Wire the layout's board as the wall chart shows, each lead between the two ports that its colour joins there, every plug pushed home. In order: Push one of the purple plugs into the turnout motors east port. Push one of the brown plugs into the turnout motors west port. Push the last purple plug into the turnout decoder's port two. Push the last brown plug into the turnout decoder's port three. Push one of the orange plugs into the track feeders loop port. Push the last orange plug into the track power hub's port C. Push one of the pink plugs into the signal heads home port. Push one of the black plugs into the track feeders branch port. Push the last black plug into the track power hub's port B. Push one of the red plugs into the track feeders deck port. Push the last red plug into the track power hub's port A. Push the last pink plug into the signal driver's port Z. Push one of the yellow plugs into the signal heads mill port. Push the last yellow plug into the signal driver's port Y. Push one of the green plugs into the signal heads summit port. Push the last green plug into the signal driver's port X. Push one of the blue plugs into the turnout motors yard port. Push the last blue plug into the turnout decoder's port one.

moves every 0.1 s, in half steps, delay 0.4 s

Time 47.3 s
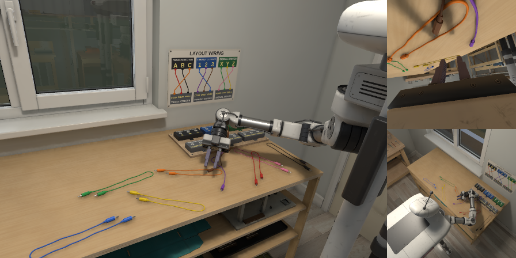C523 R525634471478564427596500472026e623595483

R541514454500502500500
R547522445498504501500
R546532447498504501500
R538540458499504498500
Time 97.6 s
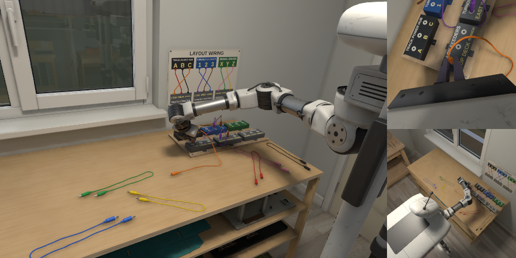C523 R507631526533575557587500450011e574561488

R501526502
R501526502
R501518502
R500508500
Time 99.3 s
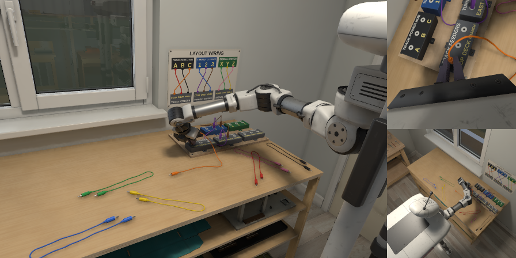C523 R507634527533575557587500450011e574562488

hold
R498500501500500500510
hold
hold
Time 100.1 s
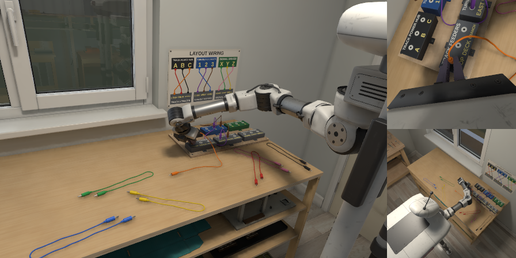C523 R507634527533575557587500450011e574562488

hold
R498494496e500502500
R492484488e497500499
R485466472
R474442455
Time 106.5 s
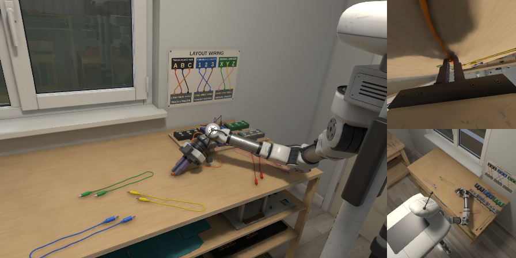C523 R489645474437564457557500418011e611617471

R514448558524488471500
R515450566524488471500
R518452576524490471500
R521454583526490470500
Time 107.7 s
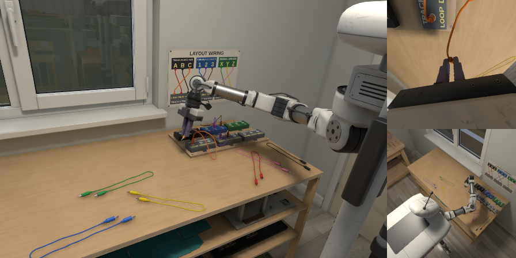C523 R498617511485598485571500430011e592571492

R524502597531490477500
R521506592533488476500
R520512586534488478500
R519520577534488478500
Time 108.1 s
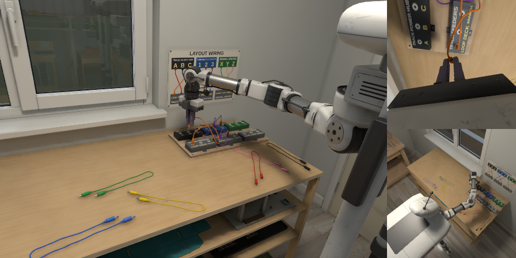C523 R503613532504600504576499435011e582560491

R517530569534488478500
R515536559532490478500
R510542546531490481500
R509546533526490485500
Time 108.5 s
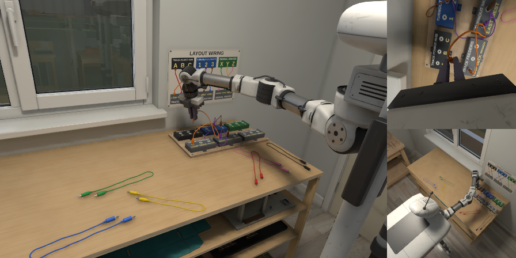C523 R508613551519595526581500441011e573556488

R505544520518492492500
R502538510509496496500
R500526504
R501516502502500499500
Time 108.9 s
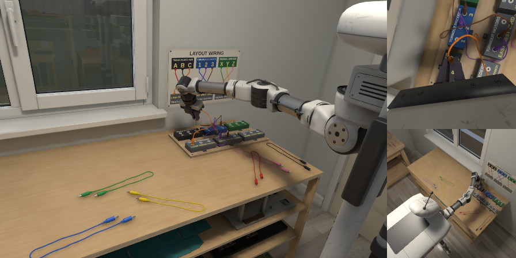C523 R511619563530583547585499447011e568559485

hold
hold
hold
hold
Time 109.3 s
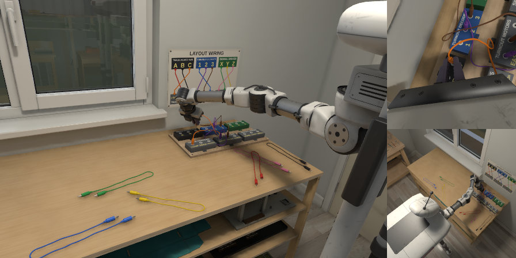C523 R512626566532577555587500450011e567564485

hold
R497510499
R496520497501500497500
R497522499
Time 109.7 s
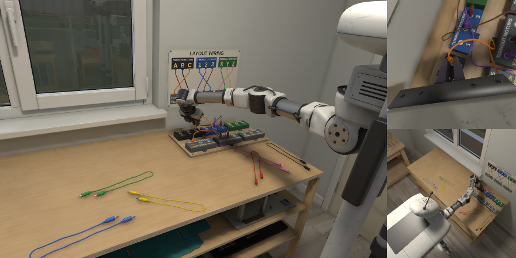C523 R512627566532577556587500450011e567564485

R498514501
R501508502
R499508498
hold
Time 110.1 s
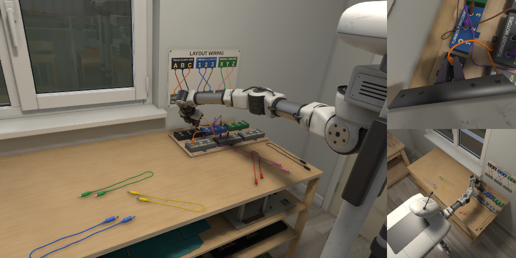C523 R512629566533576556587500450011e566565484

hold
hold
R500508500
R500514500
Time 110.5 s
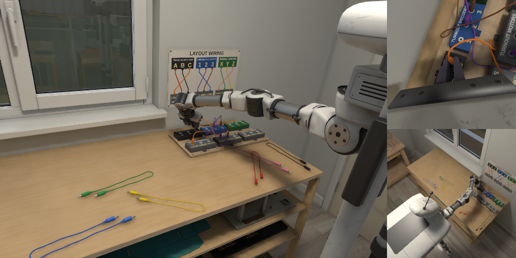C523 R512631566533576556587499450011e565567483

R501520502
R501524502
R501524502
R501526502
R501528502
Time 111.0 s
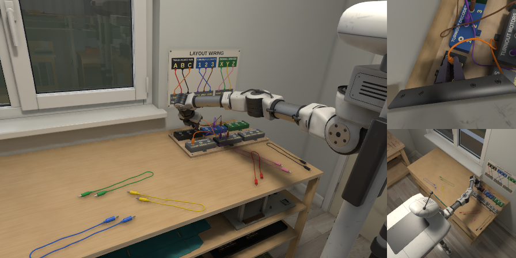C523 R512632566533576556587499450011e565567483

R501518502
R500510500
R500502500
R500500500
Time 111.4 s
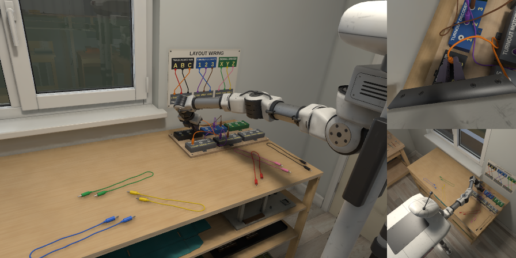C523 R512634566533575557587500450011e563569482

R500498500
hold
hold
hold
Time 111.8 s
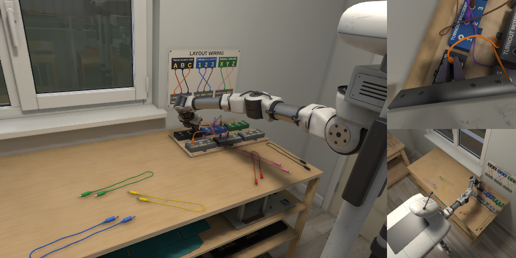C523 R512634566533575557587499450011e564568482

R499496498
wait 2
R499496498500500500510
R499498498
hold
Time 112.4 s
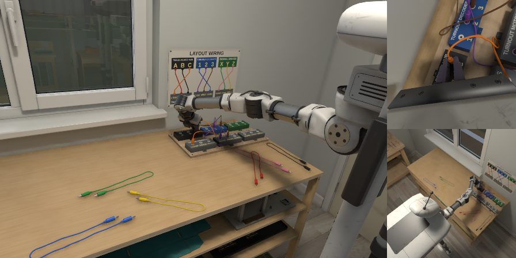C523 R512634566533576556587499450011e564568483

R499498498
R497490493
R492474482
R481450465e514476511
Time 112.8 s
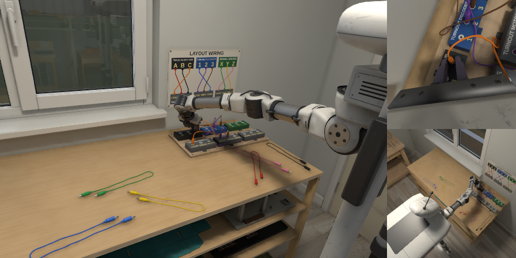C523 R511634566533576556587499450021e564568483

R471430447
R469418439496498502500
R474420435493494503500
R490432436484488508500
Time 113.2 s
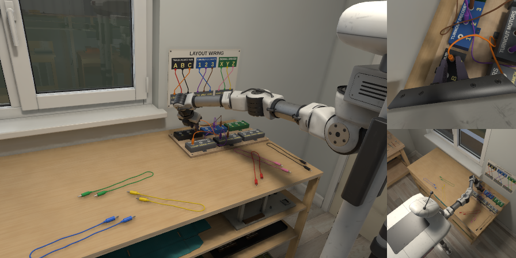C523 R510630563533576556587499450021e565566483

R509446438475480512500
R529462444470476512500
R542474449468476513500
R551488454468476511500
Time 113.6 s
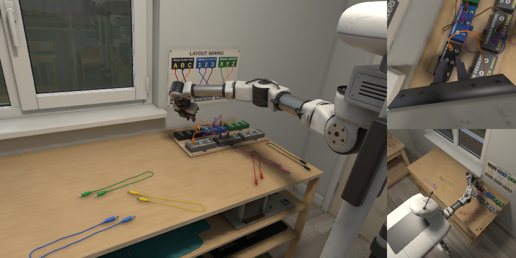C523 R504614551529578555588500453021e570558486

R558498459467474509500
R562506462466474507500e588522509
R563508466466476507500
R564510468465476505500
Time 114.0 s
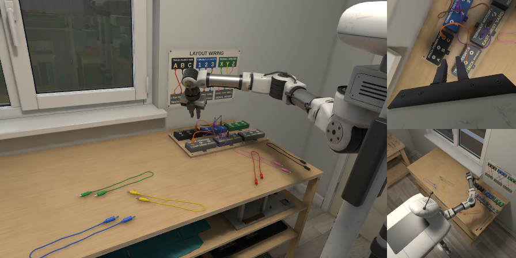C523 R510607540514590542595500468021e587552492

R564508468465474505500
R563508466466474503500
R564508468465476501505
R564510468466476498500
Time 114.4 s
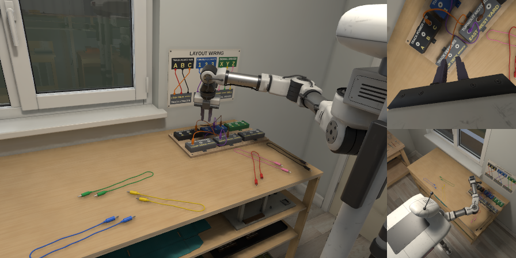C523 R523608532504598522599500485021e605555494

R564510468466474498500
R563508466465474496500e531500495
R564506468466476494500e527482496
R563506468468476493500e522470496
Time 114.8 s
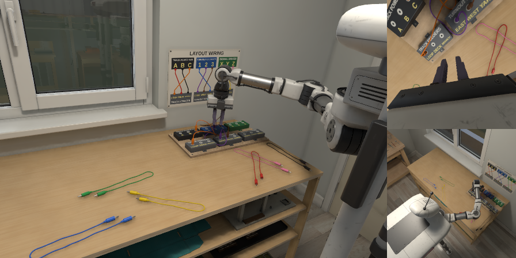C523 R536609525500600498600500503021e618558493

R563508468467474491500
R563504470467474491500e508460498
R564510468468476488500e504452498
R565508469470476488500e499446498
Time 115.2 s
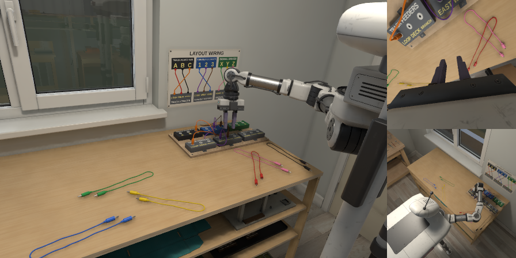C523 R549611519505597476598500521026e625558492

R563514468469476486500e490460498
R562516473471474485500e485470501
R561522476472474482500e479486503
R560530478472476482500e476494505
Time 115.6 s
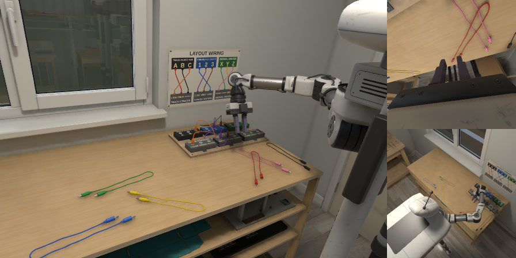C523 R562612512518588457592500538026e628551491

R558540482474478483500
R551552487481482487500
R547560491489488490500
R536558496
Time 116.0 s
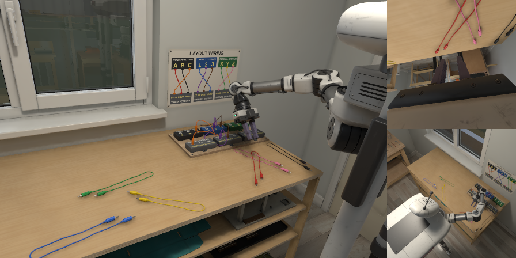C523 R575616507536575444584500554026e626545491

R526550499499498498500
R516534501
R509520500
R503508501
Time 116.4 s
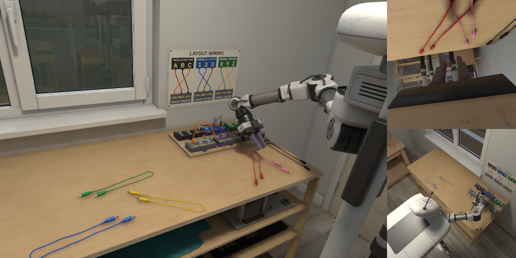C523 R585627504548564440578500563026e624550492

hold
hold
hold
hold
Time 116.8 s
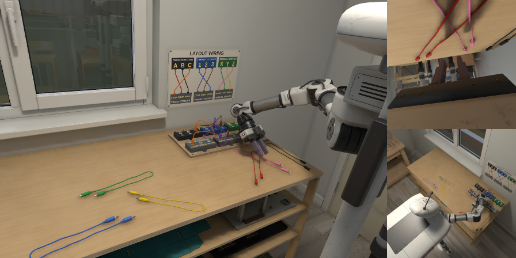C523 R588633504548564440578500563026e625555492

R519502502
R539506504
R562514506
R572522508
R569534510
R554542508
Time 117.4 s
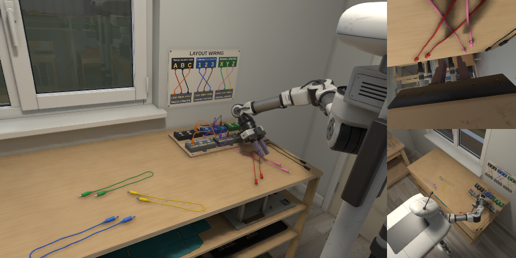C523 R590634505548564440578500563026e626555492

R536540505
R517532503
R507524501
R502516499
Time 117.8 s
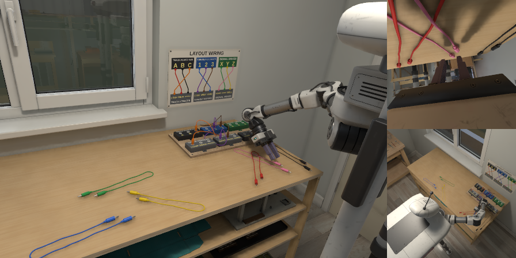C523 R604639506548564440578500563026e634556490

R500508500
hold
hold
R498504501
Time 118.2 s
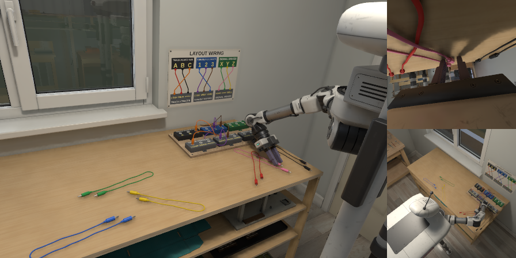C523 R608645507548564440578500563026e635560489

R498500501501500502474
hold
hold
hold
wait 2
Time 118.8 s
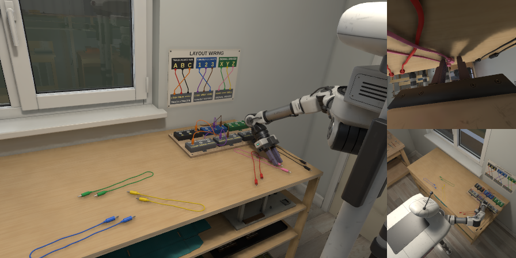C523 R608645507549564440578500563026e635560489

R500496500
R500484500e502482499
R500468500501502502500
R496440502504504503500
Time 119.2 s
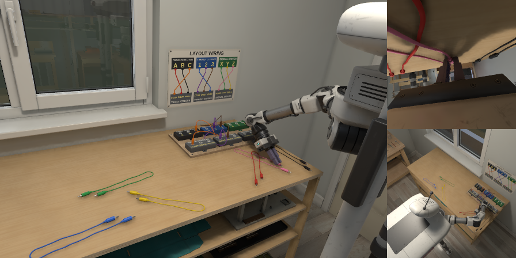C523 R607645507548564441578500563011e635560489

R495418503507506506500
R491402504513510509500
R488398508519516513500
R485398509523520516500
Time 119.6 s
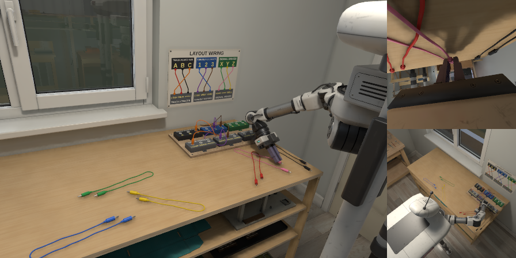C523 R607641507547565441578500563011e636557489

R482400508526522519500e547422458
R480402509528524518500e542420454
R479400512530524517500e537424452
R477402513531522514500e541450454
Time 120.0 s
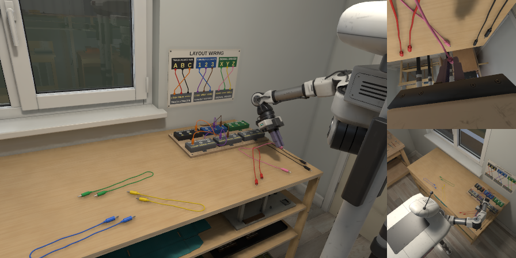C523 R605621508537575445583499556011e643543485

R477402513531522514500e543476460
R477402513530522512500e541492465
R477400513529524511500e529480467
R475398514526524508500e511466473
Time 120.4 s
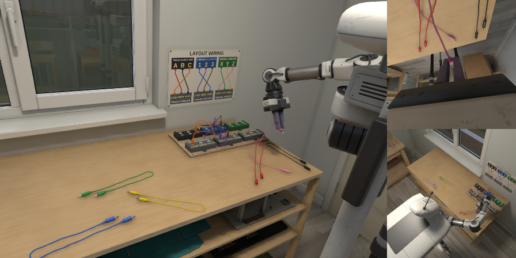C523 R601600510520589458591500542011e652527476

R475396516520524504500e500474487
R476398516512524503500e488478497
R477404513507522501500
R476412509502520499500
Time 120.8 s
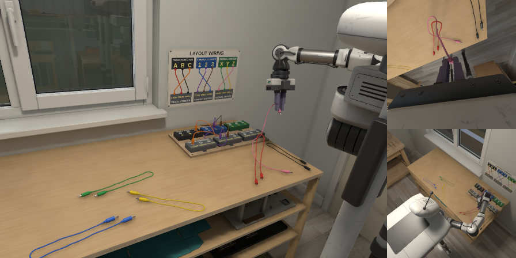C523 R596580513507597476596500526011e660523468

R474420506500518500500
R475430503500516500500e473486513
R473438499500514500500e475494516
R469446495500514500500
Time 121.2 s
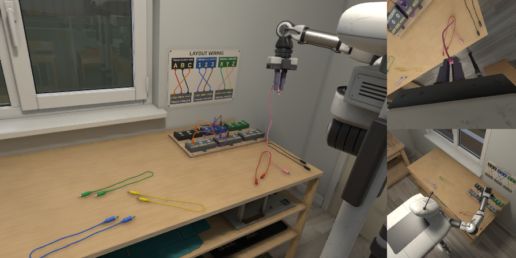C523 R591559516502599484599500510011e658516466

R463448491500514500500
R457452485500514500500
R455458479500514500500e471496514
R451468475500514500500e474500515
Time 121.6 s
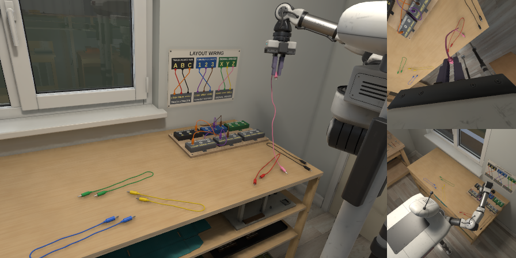C523 R586545516500599483600500499011e652512468

R447478472500514500500
R447482467500514500500e474488506
R445488462500514500500e476504516
R440496457498516501500e476504516
